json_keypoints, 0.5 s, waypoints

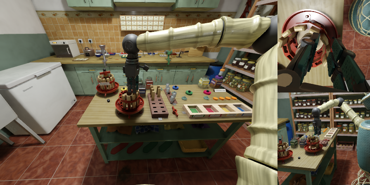R 612 -55 210, 0 0 -100, -89 45 0, 27. Base. Head -9 33. Camera 138 -14 488, 83 -13 -54, -16 -99 0
{"arm": {"points": [611.6, -56.0, 329.7, 632.8, -65.9, 209.7, 591.0, -45.0, 209.7]}, "base": [0.0, 0.0, 0.000], "head": [-0.156, 0.576]}

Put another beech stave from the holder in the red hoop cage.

{"arm": {"points": [680.4, -178.9, 303.3, 703.3, -183.2, 183.2, 657.2, -174.1, 183.3]}}
